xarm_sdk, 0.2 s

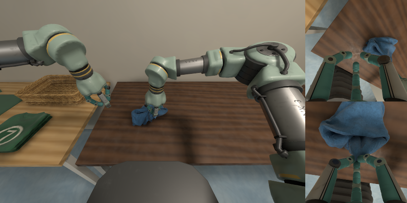R 475 -4 910, 9 6 -99, -37 -92 -9, 1, tips 0 -8 146, 10 5 143, -4 5 147. L 450 209 1000, 20 -9 -98, 94 -27 22, 24, tips 0 20 147, 18 -10 147, -17 -10 147. Base. Head 0 40. Camera 111 2 1293, 76 0 -65, 0 -100 0
right.set_servo_cartesian([474.7, -4.0, 910.0, -174.6, -3.4, -22.3])
right.set_gripper_position(5)
right.move_thumb(0.0, -7.9, 146.3)
right.move_index(10.0, 5.3, 143.0)
right.move_middle(-3.9, 4.5, 147.4)
left.set_servo_cartesian([449.5, 209.3, 999.8, 167.4, 1.8, 73.8])
left.set_gripper_position(144)
left.move_thumb(0.0, 20.2, 146.7)
left.move_index(17.8, -9.7, 147.1)
left.move_middle(-16.8, -10.1, 146.6)
base.move(0.0, 0.0, 0.0)
head.move(0.0, 40.1)

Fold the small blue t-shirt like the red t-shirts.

right.set_servo_cartesian([479.5, -5.3, 964.6, -171.4, -5.5, -22.4])
right.set_gripper_position(240)
right.move_thumb(0.0, 23.0, 122.6)
right.move_index(-20.0, -11.7, 117.0)
right.move_middle(32.9, -19.4, 107.5)
left.set_servo_cartesian([449.6, 209.1, 999.6, 167.5, 1.7, 73.8])
left.move_index(18.1, -10.2, 147.1)
left.move_middle(-16.2, -10.1, 146.3)
base.move(0.0, -0.1, 0.0)
